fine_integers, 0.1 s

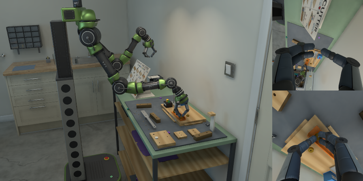R 627 -450 70, 1 -2 -100, -80 61 -2, 4, tips 0 -11 146, 12 10 147, -12 10 146. L 604 133 358, 3 -12 -99, 97 26 0, 15, tips 0 16 130, 12 -15 131, -12 -16 130. Base. Camera -39 -1781 778, 24 91 -34, 96 -27 -3
62735,-45008,7042,-13936,28125,-301,391,0,-1093,14553,1152,1022,14652,-1151,993,14644,60377,13308,35846,18508,24175,-1125,1483,0,1644,12978,1152,-1529,13051,-1152,-1570,13032,0,0,0

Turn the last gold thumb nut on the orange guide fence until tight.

62589,-44959,6460,-7557,30439,-196,377,0,-1146,14508,1152,1071,14677,-1152,1065,14695,60370,13367,35830,18504,24172,-1135,1542,0,1638,12983,1151,-1582,13045,-1152,-1579,13025,-6,1,-2
